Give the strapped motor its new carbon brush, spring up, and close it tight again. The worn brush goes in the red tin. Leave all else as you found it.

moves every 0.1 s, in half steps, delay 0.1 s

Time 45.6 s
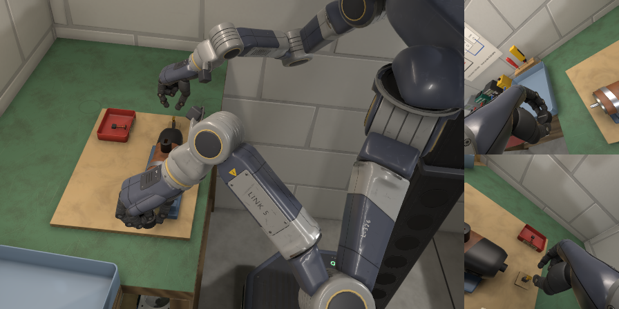C545 R478690481493600501401493515006t515532625i516562626m506543574r490540566l479539559e562669527 L476667371500600500600500508021t515473624i524436625m506437625r490457556l478458551e552656327

hold
hold
R504514499
R502528500
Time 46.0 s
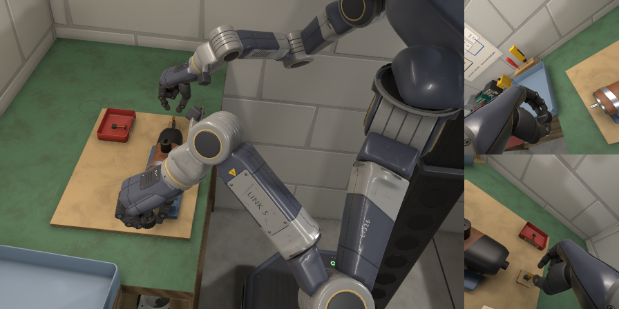C545 R478691481494600501401494516006t515532625i516562626m506543574r490540566l479539559e562669527 L476667371500600500600500508021t515473624i524436625m506437625r490457556l478458551e552656327

R502532500
R502528502
R502522502
R502514502
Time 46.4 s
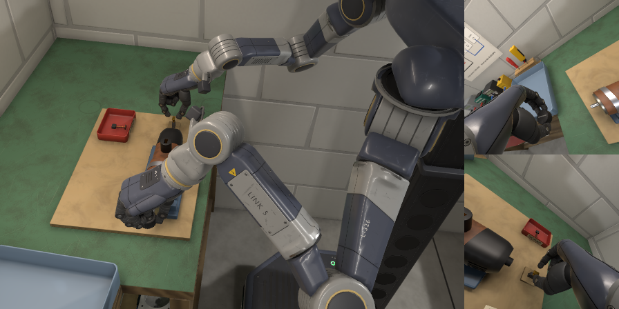C545 R478698481494600501401494516006t515532625i516562626m506543574r490540566l479539559e566672525 L476667371500600500600500508021t515473624i524436625m506437625r490457556l478458551e552656327

R502506500
hold
hold
Rt499505500i500496500
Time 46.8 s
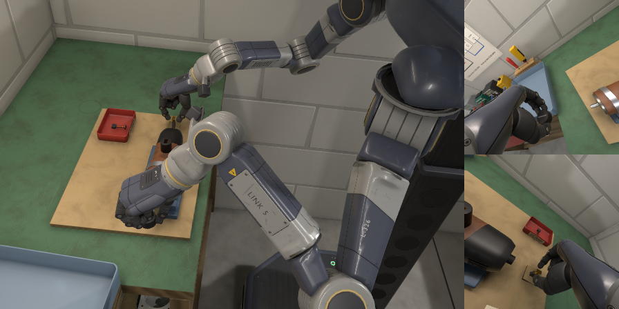C545 R478699481494600501401494516006t515532625i516562626m506543574r490540566l479539559e566672524 L476667371500600500600500508021t515473624i524436625m506437625r490457556l478458551e552656327

Ri500495500
Rt499505500i500494500
Rt500505500i500494500
Rt501505500i501494500
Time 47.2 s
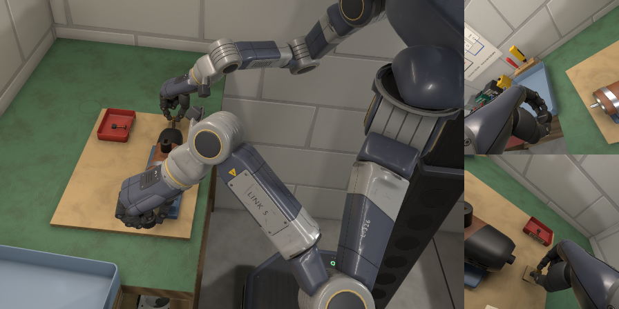C545 R478699481494600501401494516000t515536625i516557626m506543574r490540566l479539559e566672524 L476667371500600500600500508021t515473624i524436625m506437625r490457556l478458551e552656327

Rt501504499i501496499
Rt501508497i502491496m500500498r500500498l500500499
Rt501513495i502487494m500500497r500500497l500500497
R502498502t501513495m500500497l501500497
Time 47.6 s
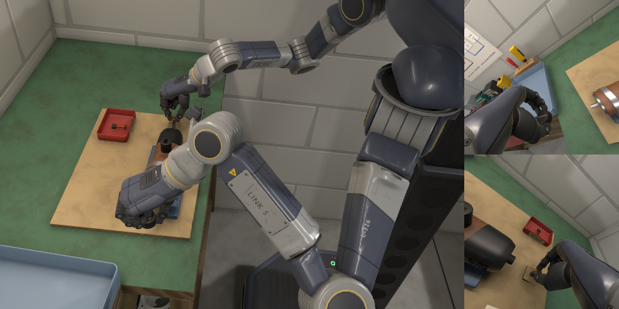C545 R478699481494600501401494516000t515537625i516555625m506543572r490540564l479539558e566672524 L476667371500600500600500508021t515473624i524436625m506437625r490457556l478458551e552656327

R502490502t502514495i502487495m500500497r500500497e491492508
R502480502m500500497r500500497l501501498
R502470500m500500497l500500498
R502462500m500500497r500500497l500500498
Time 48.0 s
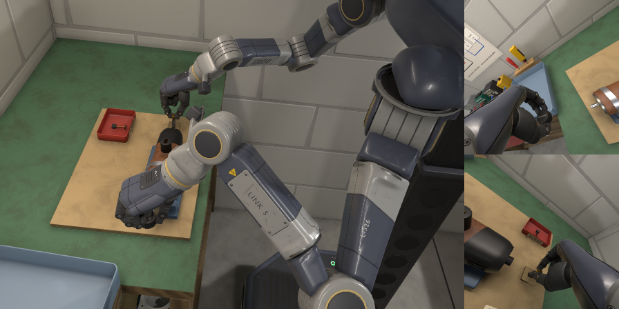C545 R478697481494600501401494516000t514538624i516555625m506543569r490540561l479540555e565671526 L476667371500600500600500508021t515473624i524436625m506437625r490457556l478458551e552656327

R502452500m500500497l500500498
R502448502m500500497r500501497l500501498
R502456502
R502470500m500501497r500501498l500501498
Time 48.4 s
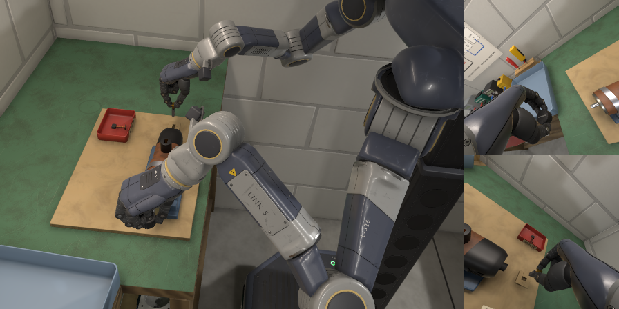C545 R478687481494600501401494516000t515538624i516555625m506544565r490540558l478540553e561668527 L476667371500600500600500508021t515473624i524436625m506437625r490457556l478458551e552656327

R502484500
hold
Rm500501499r500501499l500501499
hold
R502496500
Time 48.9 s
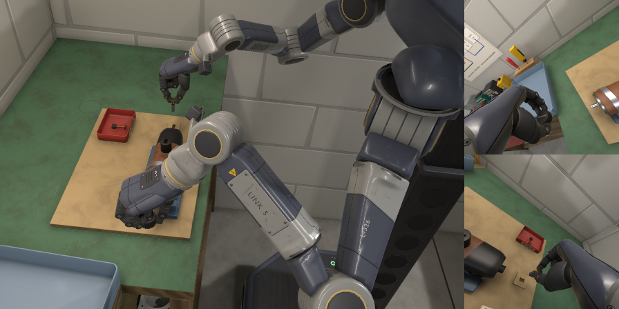C545 R478684481494600501401494516000t515538624i516555625m507545563r490542556l478542551e559667527 L476667371500600500600500508021t515473624i524436625m506437625r490457556l478458551e552656327

R501484492r500502499e483486505
R501470482
R502452467
R502442453
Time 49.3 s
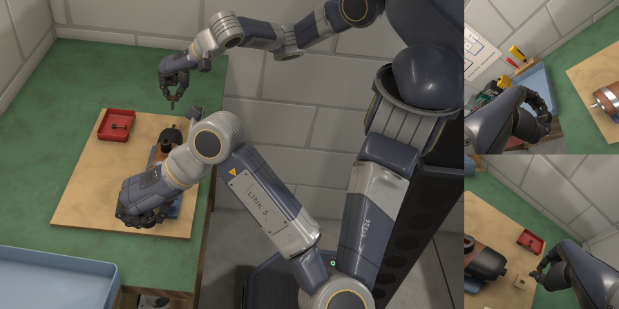C545 R478678477494600501401494516000t515538624i516555625m507545563r490543555l478542550e552663527 L476667371500600500600500508021t515473624i524436625m506437625r490457556l478458551e552656327

R501444435
R500454421
R501472411e430466447
R500488407502498500500
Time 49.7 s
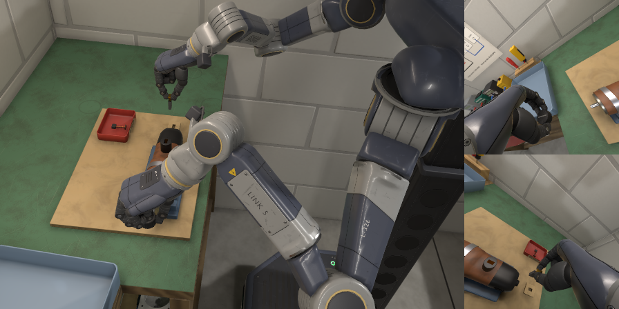C545 R477668460494600501401494516000t515538624i516555625m507545563r490543555l478542550e537656518 L476667371500600500600500508021t515473624i524436625m506437625r490457556l478458551e552656327

R502496408
R502502416
R502514441
R502524467498500500500 Lt502479493
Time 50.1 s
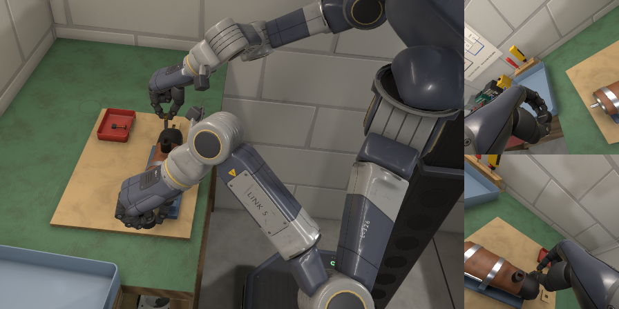C545 R477669444494600502401494515000t515538624i516555625m507545563r490543555l478542550e530654507 L476667371500600500600500508021t515473624i524436625m506437625r490457556l478458551e552656327

R502524487
R502518500e505504503
R502508502
hold
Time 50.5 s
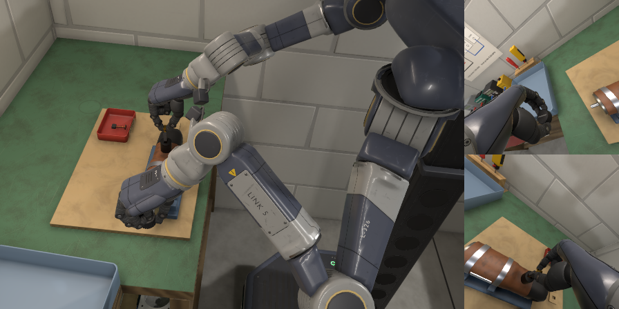C545 R477673441494600501401494515000t515538624i516555625m507545563r490543555l478542550e530655505 L476667371500600500600500508021t515472624i524435625m506437625r490457556l478458551e552656327

hold
R502500502
R503502504
R503504504
R504506501
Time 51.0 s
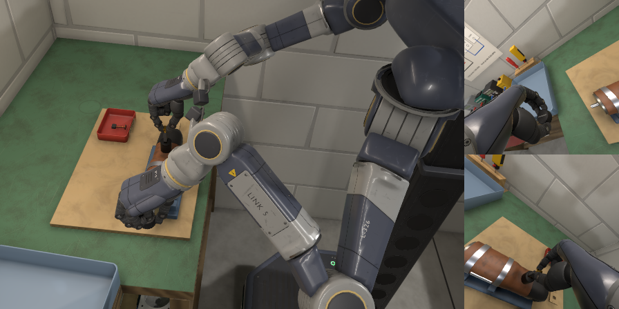C545 R477674441494600501401494515000t515538624i516555625m507545563r490543555l478542550e530655505 L476667371500600500600500508021t515472624i524435625m506437625r490457556l478458551e552656327

R502510502
R502510502
R502510502
R502510502
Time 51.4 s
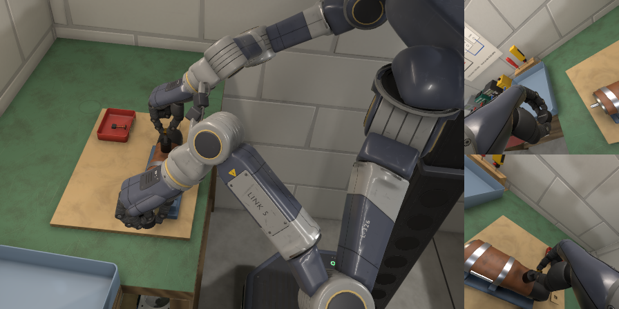C545 R477676441494600501401494515000t515538624i516555625m507545563r490543555l478542550e531656505 L476667371500600500600500508021t515472624i524435625m506437625r490457556l478458551e552656327

R503510504
R502510502
R502510502
R502510502
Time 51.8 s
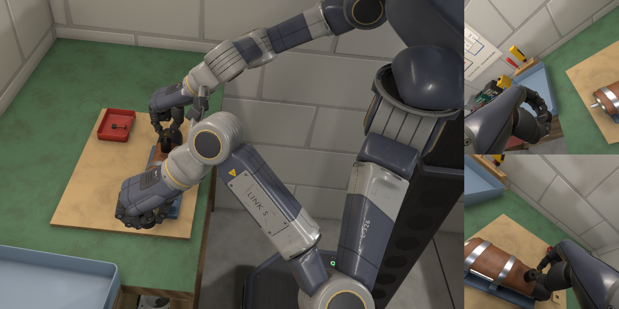C545 R477678441494600501401494515000t515538624i516555625m507545563r490543555l478542550e532657505 L476667371500600500600500508021t515472624i524435625m506437625r490457556l478458551e552656327

R502510502
R502510502
R502506502
R502502502
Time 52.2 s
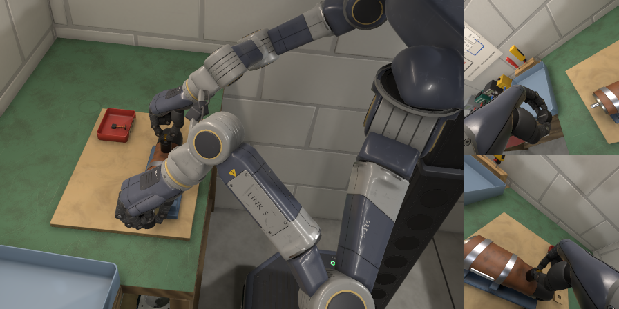C545 R477681441494600501401494515000t515538624i516555625m507545563r490543555l478542550e533659506 L476667371500600500600500508021t515472624i524435625m506437625r490457556l478458551e552656327

hold
hold
Rt502507498i501493498
R502496502t500499500i500499500 Lt500480494i498510497
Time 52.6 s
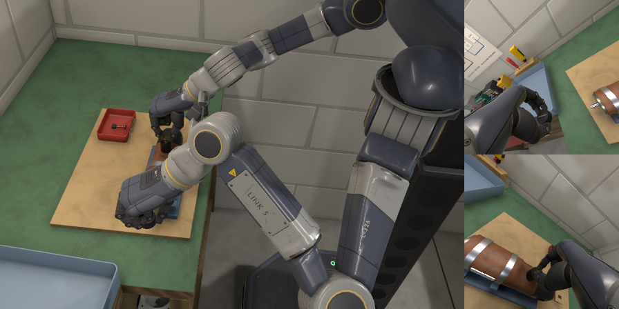C545 R477681441494600501401494515000t515538624i516555625m507545563r490543555l478542550e533659506 L476667371500600500600500508021t515472624i524435625m506437625r490457556l478458551e552656327

R502490502t500498500i500501500
R502482502t500497500i500502500 L503498506
R503468506t500497500i500504500 L504498522500498500500e486494502
R505456517t500493500i499509500m500500502r500499502l500499501 L504500544500494500500e469492509
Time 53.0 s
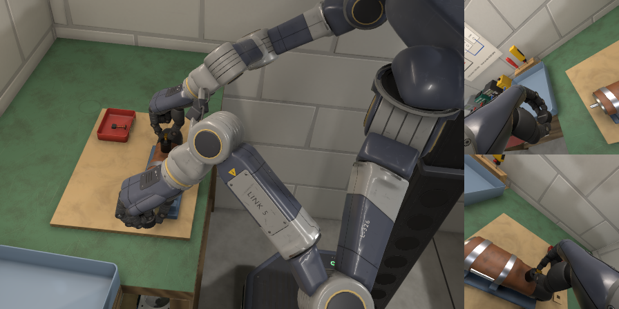C545 R477678441495600501401494515001t515535624i516557626m507545563r490543555l478542550e533658505 L476667372500600500600500509021t515473624i523436625m506437625r490457556l478458551e551656327

R511460551t500490500i499512500m500498506r500496504l501498505e504488534 L502502571500490500500e448494525
R515470585m500499505r500499505l500499504e525500561 L502504595500488500500e428496543
R519480606m500499507r500499503l501499506e545510571 L503504609498486500500e419492557
R520486612m500501504r500500506e557516571 L504504613498486500500t502477492i498511497m500511495e417490569
